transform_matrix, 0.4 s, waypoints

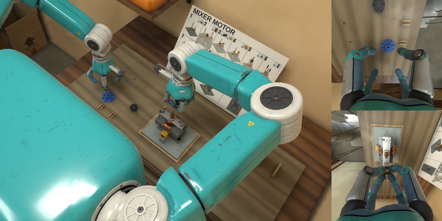R 416 -71 238, 0 -1 -100, 74 -67 1, 10, tips 0 -11 123, 14 0 123, 0 12 122, -12 0 123. L 389 243 120, 1 0 -100, -70 -71 0, 64, tips 0 39 123, 39 0 123, 0 -38 123, -39 0 123. Base. Camera -55 -352 1034, 45 31 -84, 64 -77 6
right matrix: 0.672 0.741 0.003 0.416 0.741 -0.672 -0.006 -0.071 -0.003 0.007 -1.000 0.238; gripper: 0.010; thumb: 0.000 -0.011 0.123; index: 0.014 0.000 0.123; middle: 0.000 0.012 0.122; ring: -0.012 0.000 0.123
left matrix: 0.711 -0.704 0.006 0.389 -0.704 -0.711 -0.001 0.243 0.005 -0.004 -1.000 0.120; gripper: 0.064; thumb: 0.000 0.039 0.123; index: 0.039 0.000 0.123; middle: 0.000 -0.038 0.123; ring: -0.039 0.000 0.123
base: 0.000 0.000 0.000

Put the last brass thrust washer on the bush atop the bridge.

right matrix: 0.703 0.711 0.004 0.414 0.711 -0.703 0.002 -0.054 0.004 0.001 -1.000 0.204; gripper: 0.000; thumb: 0.000 -0.004 0.119; index: 0.001 0.000 0.116; middle: 0.000 0.001 0.117; ring: -0.001 0.000 0.116
left gripper: 0.063; thumb: 0.000 0.038 0.123; ring: -0.038 0.000 0.123
